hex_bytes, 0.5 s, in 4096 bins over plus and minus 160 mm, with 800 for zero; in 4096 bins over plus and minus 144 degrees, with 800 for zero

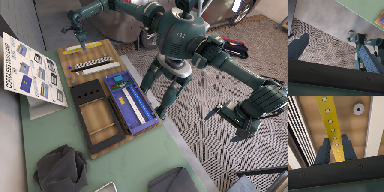R -368 645 842, 0 100 0, -58 0 82, 25. L 364 463 193, 0 100 0, -70 0 72, 110. Base. Camera 1564, 10 82 57, 99 -12 0

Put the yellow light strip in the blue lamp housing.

7D329B7A77FF7FD71EFF8800800800800800800000800800800
